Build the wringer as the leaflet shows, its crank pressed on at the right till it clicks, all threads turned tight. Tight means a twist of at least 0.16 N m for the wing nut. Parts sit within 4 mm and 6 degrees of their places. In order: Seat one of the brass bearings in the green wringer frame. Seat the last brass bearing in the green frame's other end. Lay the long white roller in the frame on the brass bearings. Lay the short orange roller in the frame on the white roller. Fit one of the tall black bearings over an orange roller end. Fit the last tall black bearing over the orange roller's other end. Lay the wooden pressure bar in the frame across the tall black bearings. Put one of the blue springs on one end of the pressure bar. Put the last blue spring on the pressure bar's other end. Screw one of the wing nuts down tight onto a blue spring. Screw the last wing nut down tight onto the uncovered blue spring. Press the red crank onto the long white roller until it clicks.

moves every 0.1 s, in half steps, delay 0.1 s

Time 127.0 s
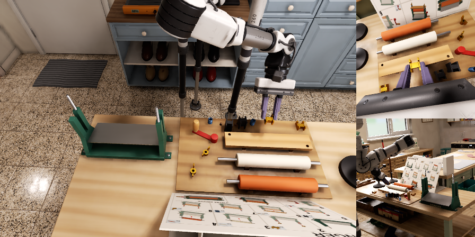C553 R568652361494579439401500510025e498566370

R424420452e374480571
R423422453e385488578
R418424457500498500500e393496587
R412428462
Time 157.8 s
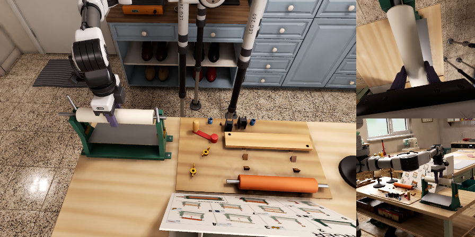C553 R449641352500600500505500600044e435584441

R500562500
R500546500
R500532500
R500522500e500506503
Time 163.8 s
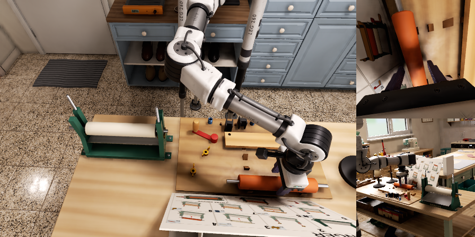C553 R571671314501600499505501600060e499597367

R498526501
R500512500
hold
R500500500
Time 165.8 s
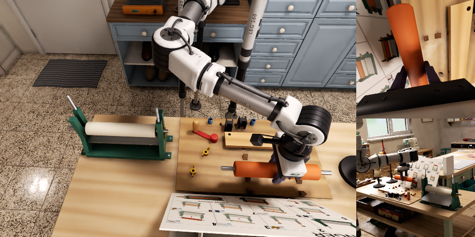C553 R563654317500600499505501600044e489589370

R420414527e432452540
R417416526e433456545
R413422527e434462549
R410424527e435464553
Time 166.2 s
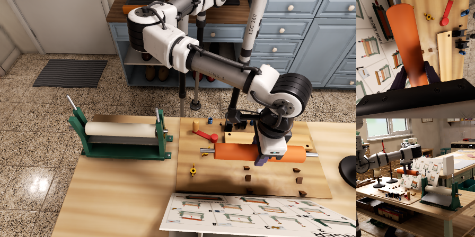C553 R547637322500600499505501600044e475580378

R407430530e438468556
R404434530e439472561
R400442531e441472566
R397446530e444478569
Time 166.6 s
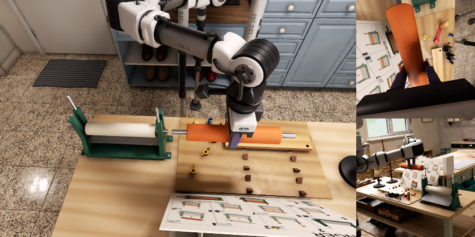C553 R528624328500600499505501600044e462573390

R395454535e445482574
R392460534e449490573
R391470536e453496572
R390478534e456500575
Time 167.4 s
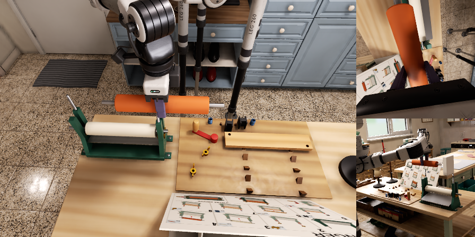C553 R484612341500600500505500600044e442571420

R388496535e483476572
R391498536e485490566
R398506532e486508554
R413514527e488516544
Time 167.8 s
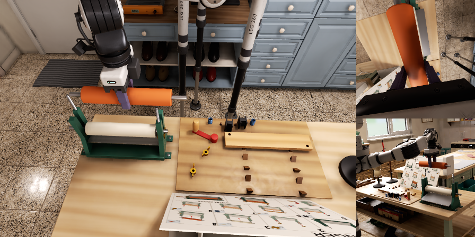C553 R461612348500600500506500600044e438569434

R448524516e492516525
R481530506e495516512
R500522500e497514503
Re498506501
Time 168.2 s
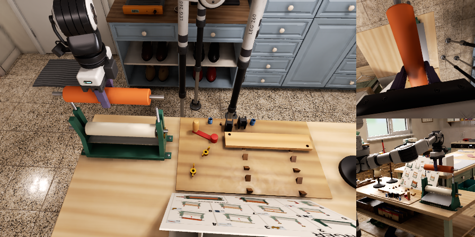C553 R449618352500600500506500600044e436572440

hold
hold
hold
hold
hold
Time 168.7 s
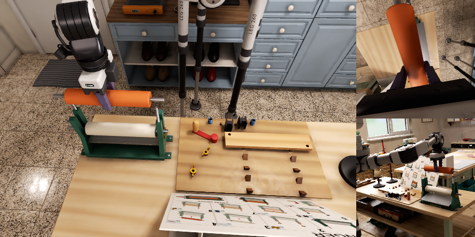C553 R449619352500600500506500600044e436573440

hold
R500508500
R500520500
R501536502
R501546502e497518505
R501560502499498498500e495528507
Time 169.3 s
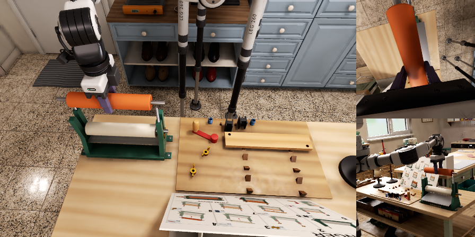C553 R450623352500600500506500600044e436576440

R500568500e495536504
R500568500500500500500e497532500
R500558500
R500540500
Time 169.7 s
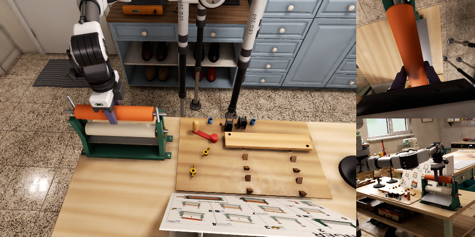C553 R450637352500600500505500600044e435582441

R500528500
R498520501
R500516500
R500508500
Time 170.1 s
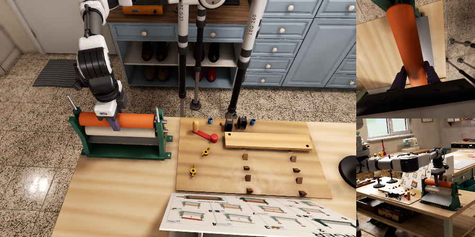C553 R450645352500600500505500600044e435586441

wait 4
R501498502500500500511
hold
hold
R500498500
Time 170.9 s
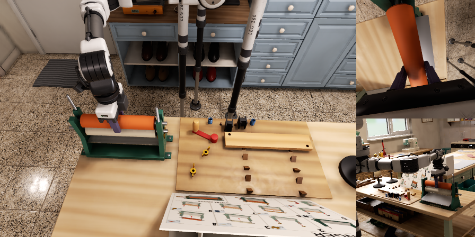C553 R450646352500600500505500600044e435587441

hold
hold
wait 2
R500484500
R500464500
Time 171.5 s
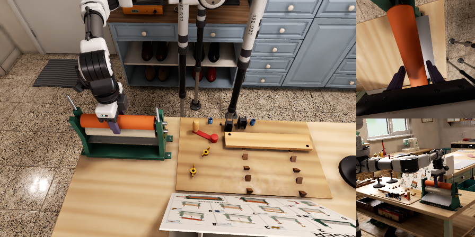C553 R450646352500600500505500600055e435587441

R500432500e501464502
R505412503500498500488e504448499
R531418515500486500500
R564444529500470500500
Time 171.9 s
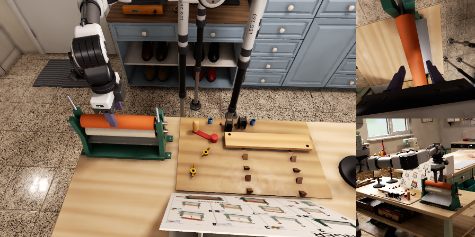C553 R450634352500600500505500600055e435580441

R589472539500460500500
R599492544500456500500
R604506545502454499500e498504504
R606512541502452499500e499502496
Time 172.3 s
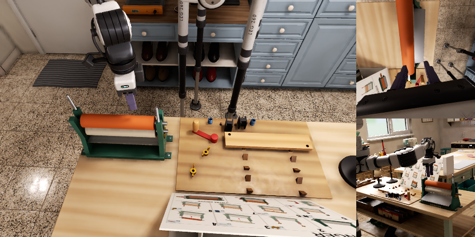C553 R466627359499600499480501598043e435578444

R608516537502452499500e501504480
R608522531502452499500e504512465
R609528525500452500500e506514452
R608534521500452500500e509516443
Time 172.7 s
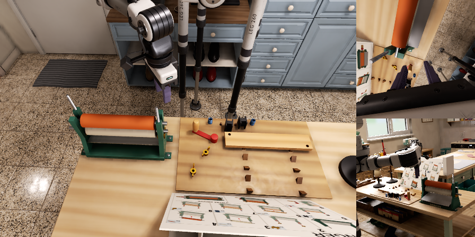C553 R488630367500600500449500586043e435578441

R607538517502452499500e514518430
R606542509502452499500e519518421
R605548502499454498500
R602552499500454500500
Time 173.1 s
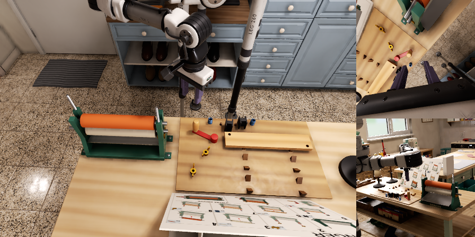C553 R509637371500600500423500564043e438582427

R600556496500454500500
R597560493500456500500
R590566491500460500500
R577568492502466499500
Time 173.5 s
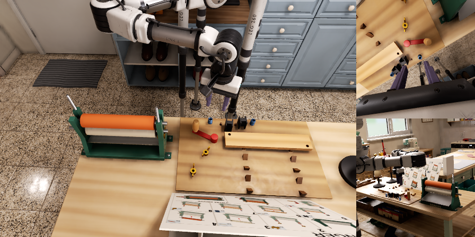C553 R529649370500600500407500536043e447588407

R551558495500476497500e537526455
R524544498499488498500
R507522499
hold
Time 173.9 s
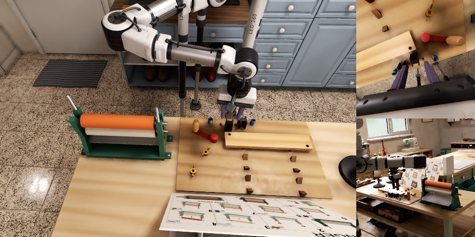C553 R541660369500600500402500519043e455593396

R499500498
hold
hold
R500508500
R501520502
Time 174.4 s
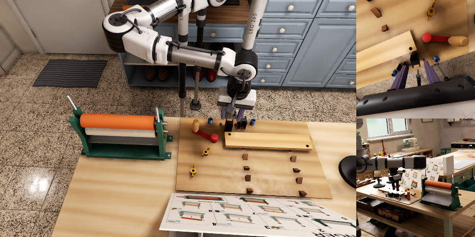C553 R541662369500600500402500519043e455594396

R501534502
R500540500500502500500
R500536500
R500526500
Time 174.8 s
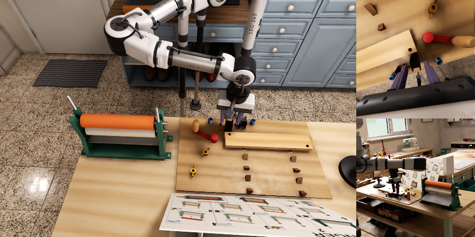C553 R541668369500600500402500519043e455597396

R500514500
hold
R500500500
R500500500500500500474
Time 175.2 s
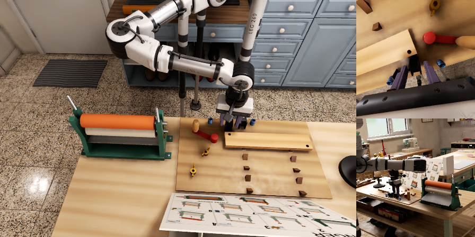C553 R541671369500600500402500520043e456600396

hold
R500500500
hold
hold
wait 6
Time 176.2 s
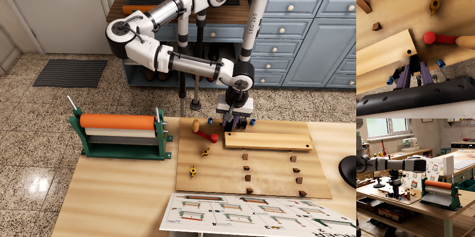C553 R541671369500600500402500520025e456600396

hold
R500484500
R497464500e497476500
R487434498500498500500e487456509
R472414495
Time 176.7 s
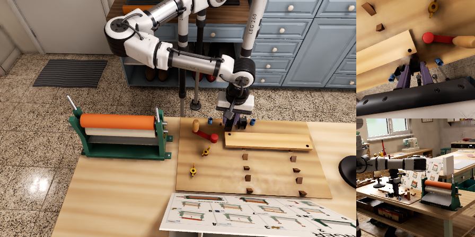C553 R541666369500600500402500519025e455598396

R451406489500496500500
R434412485502496499500
R422420483502494499500
R413426482501494502500
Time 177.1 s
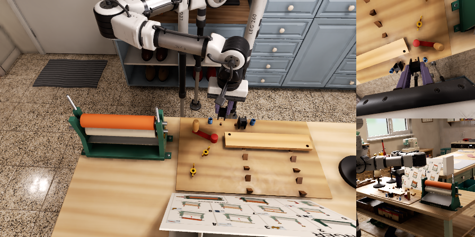C553 R530648367501600500401501517025e449588404

R409430480501494502500e465466567
R406434480500494500500e471468567
R404438480500494500500e475476563
R404444480500494500500e478480561
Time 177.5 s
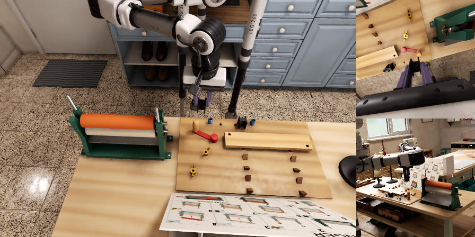C553 R512634363501600500401501512025e442581418

R401448477500494500500
R400456475500494500500
R405472469501494502500
R415490462500494503500
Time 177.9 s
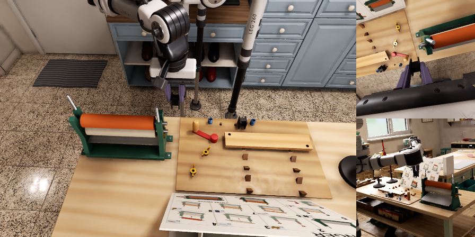C553 R492624358501600500400501508025e438578429

R447510463
R478522471
R496518483
R499508493500500500500
